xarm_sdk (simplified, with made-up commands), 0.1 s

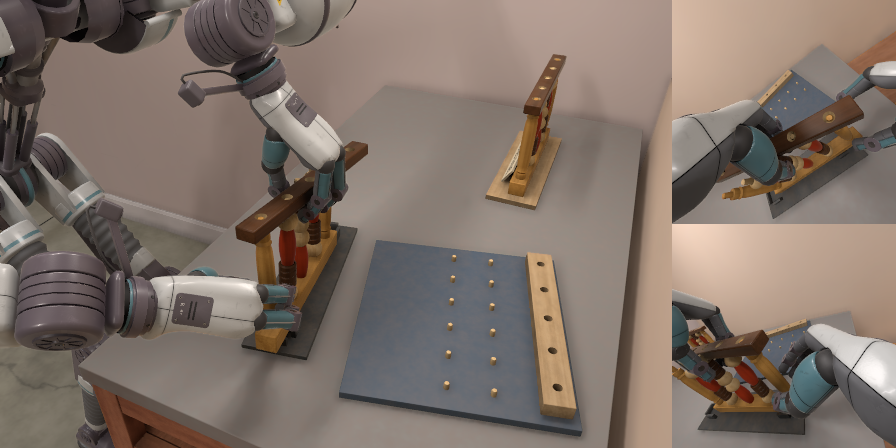R 659 -210 119, -8 82 -57, 100 10 0, 36, tips 22 29 152, 30 84 154, 6 86 154. L 642 -86 184, -20 10 -97, -97 -16 18, 17, tips 22 -37 155, 34 -73 154, 9 -76 155. Base. Camera 1012 -674 627, -38 73 -57, 89 46 0
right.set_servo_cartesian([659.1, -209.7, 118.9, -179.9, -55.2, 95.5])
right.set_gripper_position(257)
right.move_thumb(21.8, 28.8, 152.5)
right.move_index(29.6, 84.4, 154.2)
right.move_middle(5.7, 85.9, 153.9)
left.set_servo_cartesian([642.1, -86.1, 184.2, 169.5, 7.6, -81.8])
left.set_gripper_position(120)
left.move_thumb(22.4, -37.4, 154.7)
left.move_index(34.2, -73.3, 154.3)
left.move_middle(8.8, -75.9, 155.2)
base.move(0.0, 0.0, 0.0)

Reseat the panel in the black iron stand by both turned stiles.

right.set_servo_cartesian([658.7, -204.4, 118.0, -179.8, -55.2, 95.5])
right.set_gripper_position(251)
right.move_thumb(21.3, 30.7, 152.7)
right.move_index(29.6, 83.4, 154.5)
right.move_middle(5.9, 85.2, 153.9)
left.set_servo_cartesian([641.8, -86.1, 184.3, 169.5, 7.5, -81.8])
left.set_gripper_position(13)
left.move_thumb(21.6, -44.1, 153.2)
left.move_index(33.8, -72.3, 154.7)
left.move_middle(9.5, -73.1, 154.4)
